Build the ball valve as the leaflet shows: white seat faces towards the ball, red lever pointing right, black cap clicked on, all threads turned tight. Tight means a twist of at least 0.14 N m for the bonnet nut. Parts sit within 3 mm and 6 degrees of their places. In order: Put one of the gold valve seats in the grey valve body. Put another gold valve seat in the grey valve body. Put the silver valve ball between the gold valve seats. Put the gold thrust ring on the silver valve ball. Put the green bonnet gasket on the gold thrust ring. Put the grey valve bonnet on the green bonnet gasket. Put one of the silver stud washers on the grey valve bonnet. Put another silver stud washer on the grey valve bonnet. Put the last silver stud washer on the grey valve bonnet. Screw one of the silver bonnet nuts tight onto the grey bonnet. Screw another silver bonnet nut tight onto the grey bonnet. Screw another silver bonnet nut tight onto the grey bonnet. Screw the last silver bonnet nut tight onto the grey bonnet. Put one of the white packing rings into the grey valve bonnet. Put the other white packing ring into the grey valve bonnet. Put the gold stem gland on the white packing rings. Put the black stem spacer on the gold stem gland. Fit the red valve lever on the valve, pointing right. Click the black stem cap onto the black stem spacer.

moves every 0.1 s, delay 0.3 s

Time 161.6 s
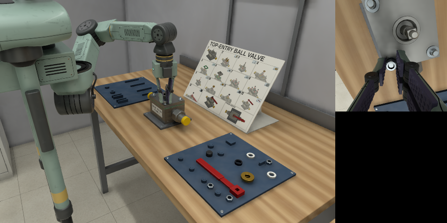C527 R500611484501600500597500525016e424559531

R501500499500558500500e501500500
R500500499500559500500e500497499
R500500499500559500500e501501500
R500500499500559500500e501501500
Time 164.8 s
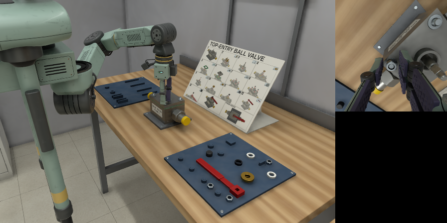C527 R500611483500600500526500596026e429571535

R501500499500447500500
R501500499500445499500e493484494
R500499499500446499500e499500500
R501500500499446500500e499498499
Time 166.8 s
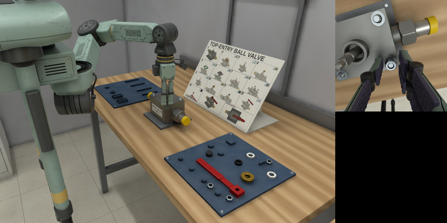C527 R501611483500600500537500407025e425559530

R498500500500445500500e500503501
R499500499500451500500e499499500
R499500500500459500486e498494497
R499500500500474500500e499497498
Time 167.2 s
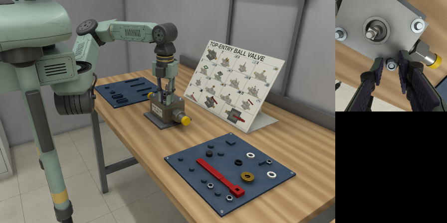C527 R501611484500600500594500465025e424559530

R500500500500490500500
hold
hold
hold
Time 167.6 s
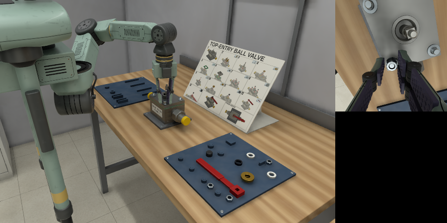C527 R500611483500600500597500524019e423558530

R499500500500502500500
R500500500500520500500
R500500500500543500500e513525509
R501500500500557500500
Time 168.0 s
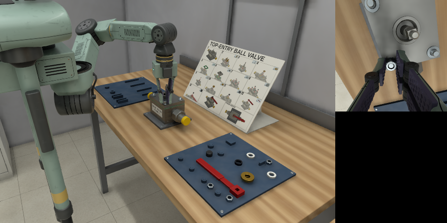C527 R500611484500600500597500526016e423558530

R501500499500558500500e509516505
R500500499500560500500e503504501
R500500499500558500500e503504501
R500500499500559501500e503500500
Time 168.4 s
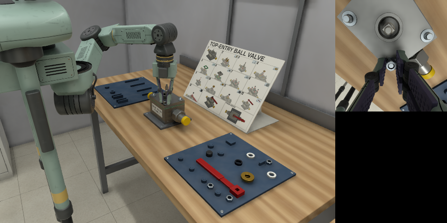C527 R501611484500600500596500473016e427567533

R500500499500559501500e502499500
R499500499500558500500e501501500
R499500498500559500500e499497499
R499500498500560500500e499497499
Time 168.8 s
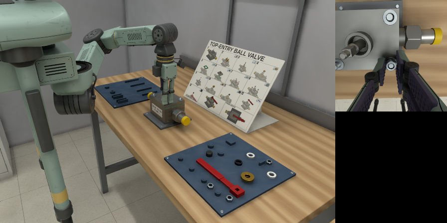C527 R501611483500600500539500408016e428568534

R499500499500559500500e503503500
R498500499500559500500e501502500
R498500499500559500500e500499499
R498500499500560500500e500501500
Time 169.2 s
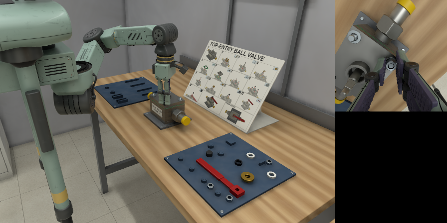C527 R501611483500600500454500411016e429568534

R498500499500560500500e499500500
R498500500501560500500e498497499
R498500500501558500500e499500500
R498500500500559500500e499499499
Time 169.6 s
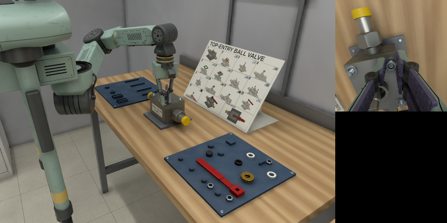C527 R501611482500600500402500479016e429569534

R498500501500558501500e497496499
R499500501500550501500e499499500
R499500500500539501500e500501501
R499500500500530500500e497496499
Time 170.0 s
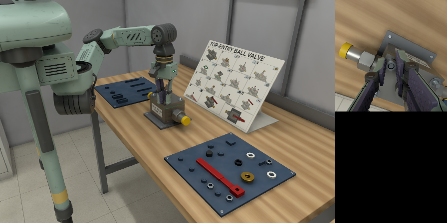C527 R500611482500600500422500563016e428568534

R499500500500524500500
R499500500501520500500
R499500500500517500500e504506501
R499500500500516500500
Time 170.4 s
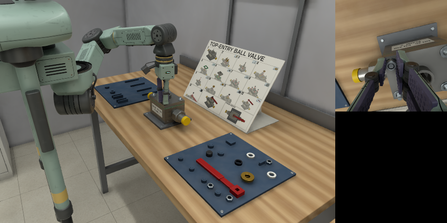C527 R500611483500600500473500596016e427568534

R499500500500514500500
R499500500500509501500
hold
hold
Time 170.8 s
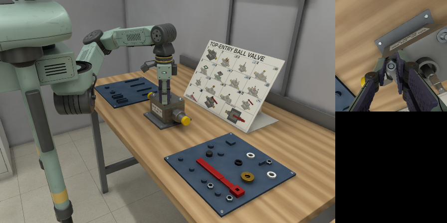C527 R500611483500600500501500600016e428570534

R499500500500512500500
R499500500500521500500
R499500500500516500500
hold
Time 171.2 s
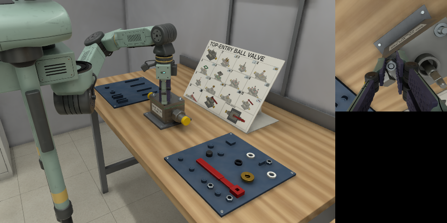C527 R500611483500600500509500600016e429571535

hold
R500500500500501500510
hold
hold
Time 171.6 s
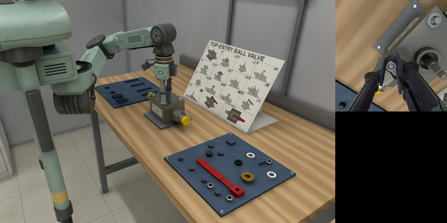C527 R500611483500600500529500596016e430575535

hold
hold
hold
R500492499500499500500
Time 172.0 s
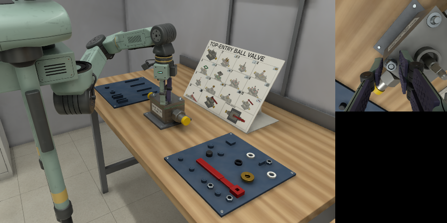C527 R500611483500600500530500595027e430575535

R500484498500497500500
R503483491500491500500
R507486481500483500500e511473492
R512491465500472501500e521462486
R517496451500464500500e533460481
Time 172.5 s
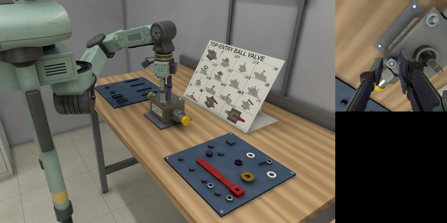C527 R500608483500600500528500596027e431573535

R520501443500460500500e546471480
R520504442499459500500e557490481
R520506441499459499500e566505479
R520507440499459499500e565507474
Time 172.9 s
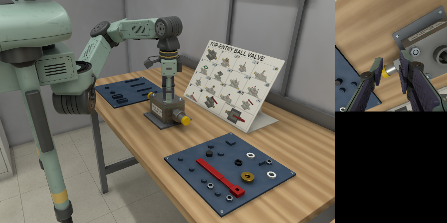C527 R505604468500600501489499599027e440558529

R521508440499459499500e560504468
R520509441499460499500e556505463
R521510440499459499500e556510458
R521512441499459500500e549508455
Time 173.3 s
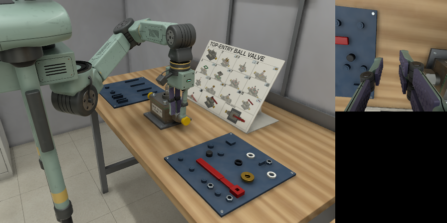C527 R514606443500600501433499575027e467556519

R520514440499459500500e545509452
R520515442499460499500e537506451
R519519445499461499500e534514453
R516523453500464499500e527515459
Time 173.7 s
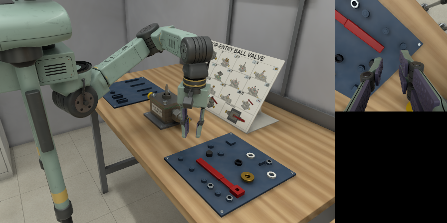C527 R523610417499600501403499523027e491558501

R511524468500474499500e516509472
R506523483499484499500
R503520494499492499500
R502516498
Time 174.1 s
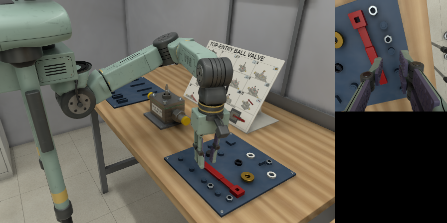C527 R530618394499600501406499467027e506563480

R500508500
R500503500
hold
hold
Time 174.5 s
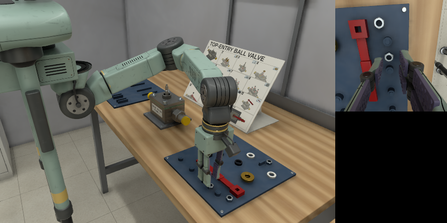C527 R532626390500600501412500453027e508565476

R502504501500501500500
R503509501500502500500
R503512500
R501511500
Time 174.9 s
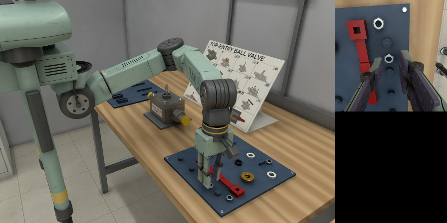C527 R532627390500600500412500453027e508566477

R500508500
R500506500
hold
hold
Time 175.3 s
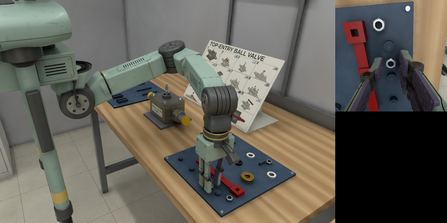C527 R533632390500600500411500454027e509568477

R500500500500500500487
hold
hold
hold
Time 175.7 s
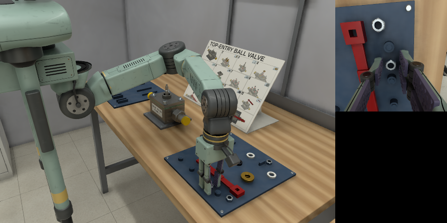C527 R533633390500600500411500454026e509569477

hold
hold
R500492501500498500500
R499483504500494500500
R499476514500486500500
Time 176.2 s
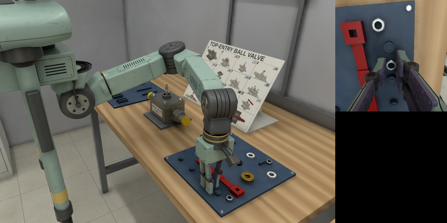C527 R533633390500600500411500454016e509569477

R499474525500477500500
R500475541500467500500e482493533
R499478552500460500500e477499543
R499482559500457501500
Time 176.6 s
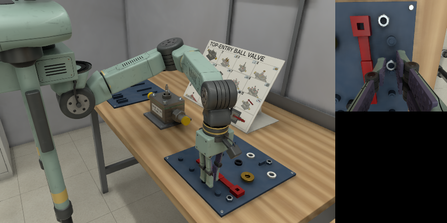C527 R533627392500600500416500445016e507565479

R498484561500457501500e466497545
R498487561500458500500e466504542
R498489561500459500500e462499538
R497488563501458501500e457492534
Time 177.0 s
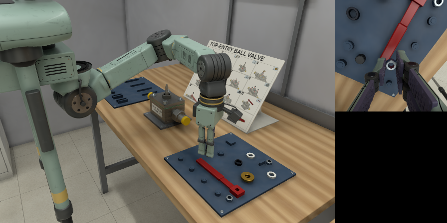C527 R532617414500600500459500409016e496561496

R496488561501459501500
R495489561500458501500
R493490562500458500500
R491490560501460500500e459502521
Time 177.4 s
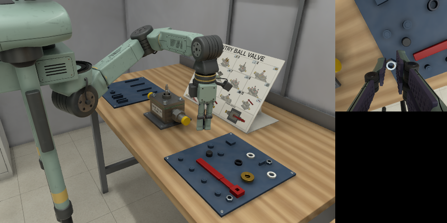C527 R531611440500600500520499402016e479561513

R488490560501459501500e462508519
R484492560500458501500e456501515
R480492557501459500500e452492509
R475492555501458500500e450490505
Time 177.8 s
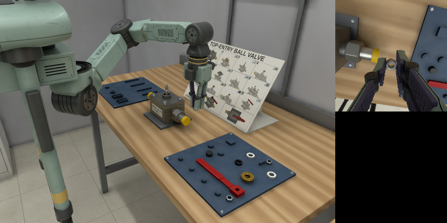C527 R528607467501600499574499433016e459558524

R470494553501457501500e449491502
R467498549500457501500e450492499
R467502542500459500500e456507503
R474506529501468500500e470512504
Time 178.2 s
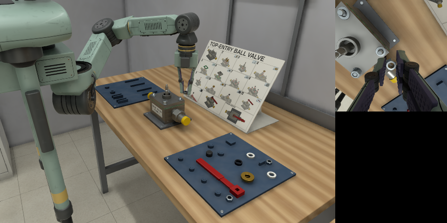C527 R519603492501600500600499491016e437557529

R484509518501478501500
R493510507500488501500
R498510502500495500500
hold
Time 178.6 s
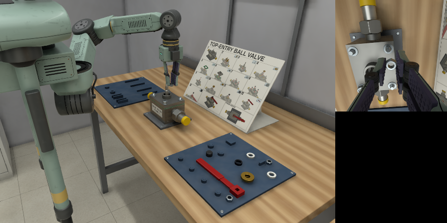C527 R506603511501600500587500549016e418558530

hold
R501500499
hold
hold
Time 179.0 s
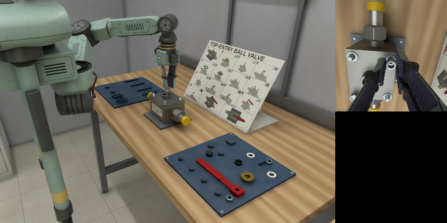C527 R504607513500600500581500559016e416559530

hold
R499501500
R499503499
R500504499
R500503500
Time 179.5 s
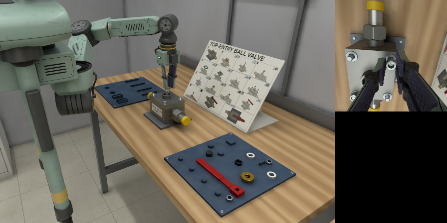C527 R504607512500600500581500558016e416559530

R500503500
R500503500
R500502500
hold
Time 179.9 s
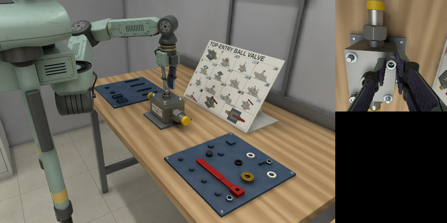C527 R504608512500600500581500558016e416560530

hold
R500499500
R500497500
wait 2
R500498499
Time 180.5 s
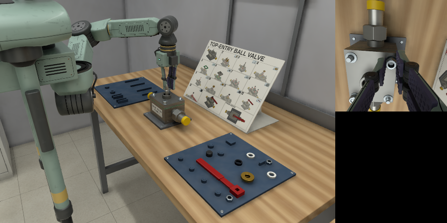C527 R504609512500600500581500558016e416560530

R500500499
R500503499
R500504500
hold
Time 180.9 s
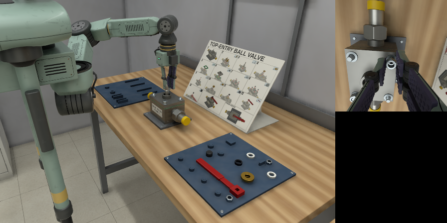C527 R504608512500600500581500558016e416559530

hold
R500499500
R500497500
R500497500
hold
